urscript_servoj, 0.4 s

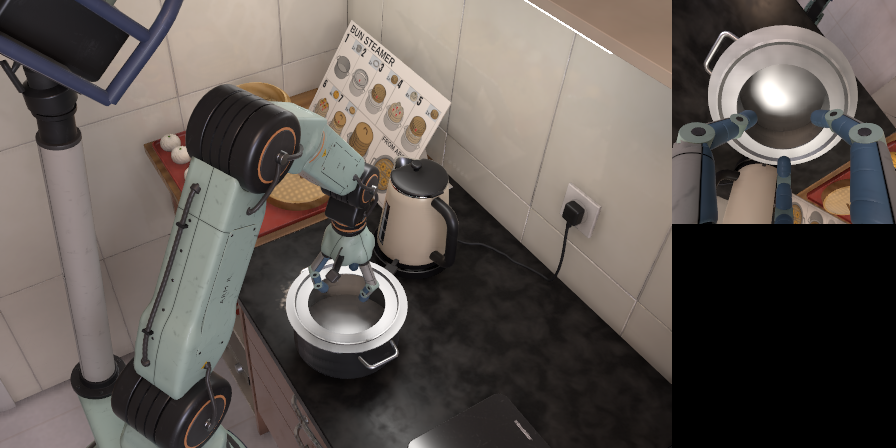R joints -25 15 119 -4 38 -74, 360 174 163, 0 2 -100, -20 98 2, 70, tips 0 -42 146, 37 21 147, -38 22 147. Torso joints 281. Base. Camera -101 -553 1159, 37 61 -70, 86 -52 0
servoj([-0.4316, 0.2632, 2.0850, -0.0643, 0.6704, -1.2975])
rq_move(130)
set_thumb([0.000, -0.042, 0.146])
set_index([0.037, 0.021, 0.147])
set_middle([-0.038, 0.022, 0.147])
set_torso([0.281])
set_base([0.000, 0.000, 0.0000])

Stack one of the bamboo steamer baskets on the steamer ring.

servoj([-0.4320, 0.2602, 2.0817, -0.0624, 0.6809, -1.2986])
rq_move(203)
set_thumb([0.000, -0.029, 0.144])
set_index([0.020, 0.012, 0.142])
set_middle([-0.021, 0.013, 0.142])
